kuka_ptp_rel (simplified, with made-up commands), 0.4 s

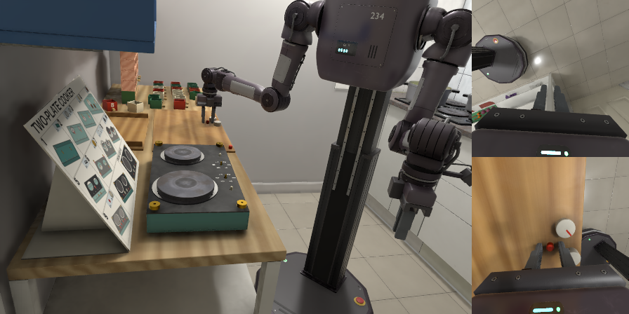R joints 0 8 97 88 -8 -97 -139, 37 -648 23, 0 0 -100, -77 64 0, 32. L joints 9 -5 17 103 -22 -111 -64, 467 282 107, 0 0 -100, 93 37 0, 15. Torso joints 864. Base. Camera 1168 333 496, -75 -53 -40, -61 79 10

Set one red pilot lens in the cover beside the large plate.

R: PTP_REL {A1 -0.06, A2 0.07, A3 -0.08, A4 -0.15, A5 0.02, A6 -0.04, A7 0.07}
R: GRIP(0.0)
